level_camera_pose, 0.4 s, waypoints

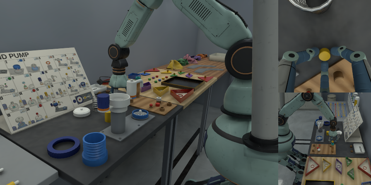R -85 357 899, 1 100 0, 24 0 97, 29, tips 0 -22 146, 20 12 146, -19 11 146. Base. Camera 376, 1 31 95, 100 -4 0
R479589475501600500524500597029t500500500i500500500m500500500 B500500500

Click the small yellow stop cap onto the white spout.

R479586475501600500524500597008t500505500i495497500m505497500
